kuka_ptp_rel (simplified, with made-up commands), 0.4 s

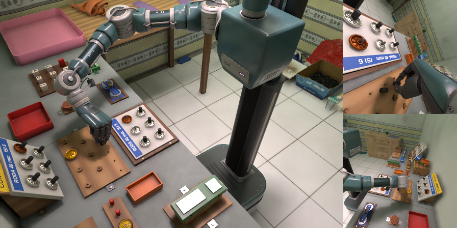R joints 84 41 -97 73 -46 68 65, 576 -92 50, 24 27 -93, -61 79 7, 1, tips 15 34 124, 16 56 126, 6 44 69, -10 40 60, -21 39 54. Torso joints 631. Base. Camera 680 523 765, -37 -59 -71, -84 54 0

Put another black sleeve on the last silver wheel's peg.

PTP_REL {A1 7.98, A2 14.34, A3 -7.02, A4 27.76, A5 -7.22, A6 -19.34, A7 23.70}
GRIP(0.0)
SET_index({index_x 0.0, index_y -1.2, index_z -0.5})
SET_middle({middle_x 0.1, middle_y 0.1, middle_z -3.0})
SET_ring({ring_x 0.1, ring_y 0.4, ring_z -1.6})
SET_little({little_x -0.2, little_y 0.6, little_z -1.0})
SET_torso({t1 -2.3})
